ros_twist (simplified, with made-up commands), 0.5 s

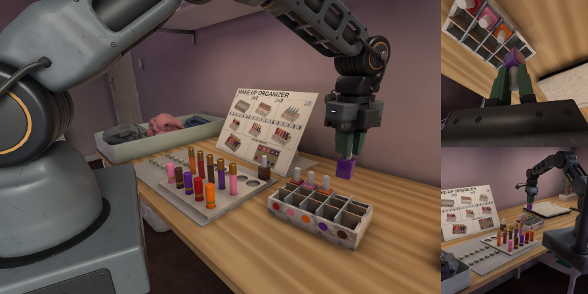R 627 -19 177, 0 -1 -100, 99 -17 0, 15. Base. Camera 196 -352 358, 34 88 -33, 93 -38 -5

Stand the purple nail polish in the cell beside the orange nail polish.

twist: {linear: {x: 0.000, y: 0.000, z: -0.113}, angular: {x: 0.00, y: 0.00, z: 0.00}}
gripper: {position: 0.000}
cmd_vel: {linear: {x: 0.000, y: 0.000}, angular: {z: 0.000}}
